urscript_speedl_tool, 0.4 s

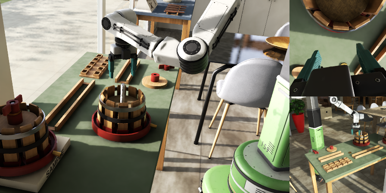R -59 518 1175, -1 100 0, -93 -1 -36, 84. Base. Camera 692, 3 47 88, 100 -7 0

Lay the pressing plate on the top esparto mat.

speedl(in_tool([-0.176, -0.200, 0.045, 0.00, 0.00, 0.51]), a=5)
rq_move(97)
set_base([0.000, 0.000, 0.000])
